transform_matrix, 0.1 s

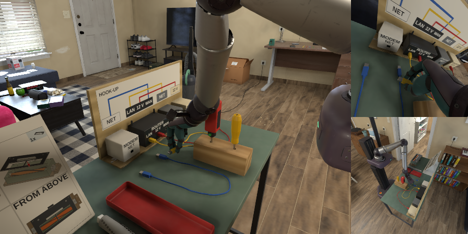R 560 17 813, 4 11 -99, 93 -36 0, 9, tips 14 33 125, 24 56 126, 6 58 125, -10 42 57, -21 41 52. Base. Camera 160 583 1261, 52 -74 -43, -82 -57 -2
matrix: 0.360 0.932 0.038 0.560 0.926 -0.362 0.109 0.017 0.115 -0.004 -0.993 0.813; gripper: 0.009; thumb: 0.014 0.033 0.125; index: 0.024 0.056 0.126; middle: 0.006 0.058 0.125; ring: -0.010 0.042 0.057; little: -0.021 0.041 0.052
base: 0.000 0.000 0.000

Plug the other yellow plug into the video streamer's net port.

matrix: 0.591 0.805 0.059 0.568 0.800 -0.594 0.082 -0.014 0.102 -0.001 -0.995 0.822; gripper: 0.000; thumb: 0.017 0.052 0.119; index: 0.021 0.044 0.122; middle: 0.006 0.051 0.122; ring: -0.010 0.043 0.056; little: -0.021 0.042 0.051
